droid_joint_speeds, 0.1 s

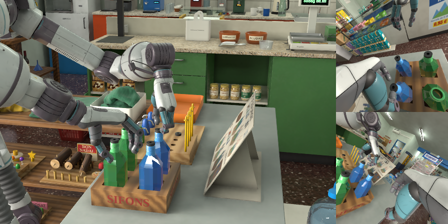R joints 41 105 -64 129 2 -9 83, 481 -446 255, 30 10 -95, 89 32 32, 49, tips 22 23 153, 30 93 154, 6 93 154. L joints 65 13 -60 95 58 -83 -5, 604 -165 215, -7 17 -98, -30 94 18, 21, tips 24 -29 134, 25 -87 136, 9 -54 92. Torso joints 553. Camera 538 -1571 743, 6 95 -32, 100 -6 1

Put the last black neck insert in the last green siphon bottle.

[-0.04, -0.01, 0.04, 0.01, 0.02, -0.03, -0.02, 0.58, 0.000, 0.000, 0.000, 0.000, 0.000, 0.000, 0.000, 0.000, 0.000, 0.08, 0.26, 0.08, 0.17, 0.22, -0.05, -0.05, 0.83, 0.000, 0.000, 0.000, 0.000, 0.000, 0.000, 0.000, 0.000, 0.000, 0.001]
